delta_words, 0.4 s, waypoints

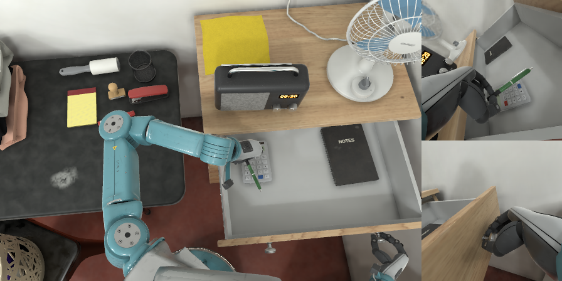R 511 997 28, -7 61 79, 100 0 8, 17, tips 16 31 123, 22 57 123, 5 68 125. L 102 923 259, -4 100 2, -91 -3 -40, 0, tips 17 -36 106, 19 -55 108, 6 -45 65. Camera 1059, -1 95 33, 100 1 0

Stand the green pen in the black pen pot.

R right 3 near 5 tipaway 0 close 15t494532485i499494498m500478489 L left 119 up 70 away 53 tipaway 5 ccw 2 tipleft 3t500497499i500503498m500500500
